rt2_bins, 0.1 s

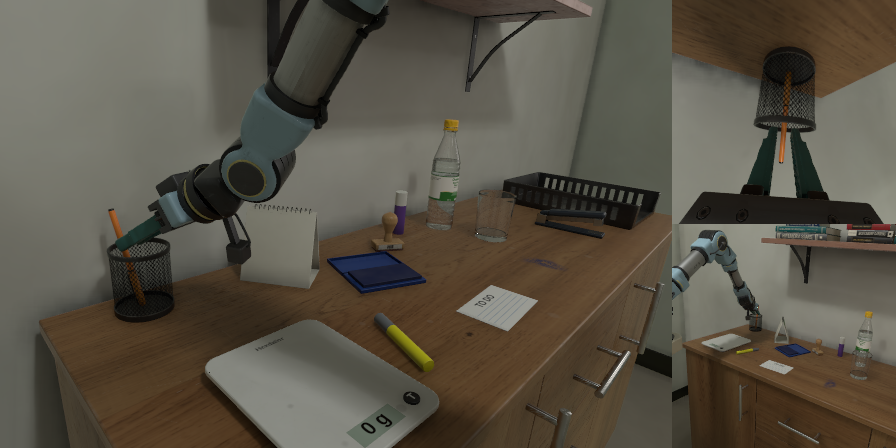R 916 -265 107, 85 1 -53, -1 100 0, 19. Camera 439 144 324, 37 -88 -30, -91 -40 5

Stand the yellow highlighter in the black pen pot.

0 124 128 133 128 128 128 195
